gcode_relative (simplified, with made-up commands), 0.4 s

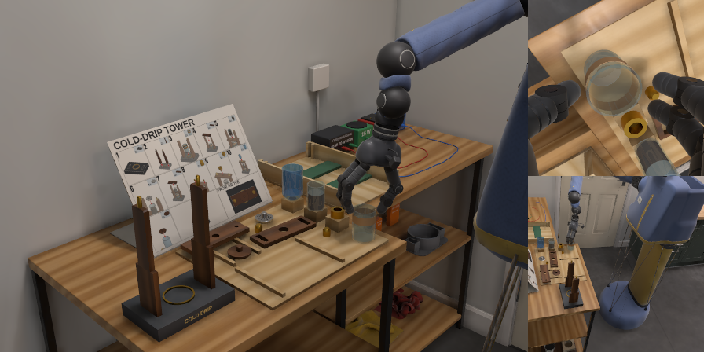R 589 -224 881, 13 18 -98, 54 81 22, 70, tips 0 -47 176, 15 45 178, -15 45 178. Camera -163 981 1560, 62 -68 -39, -75 -66 -2

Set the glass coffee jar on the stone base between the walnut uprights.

G91 G1 X-0.3 Y0.2 Z-19.7 A0.0 B0.0 C0.0 S70.1
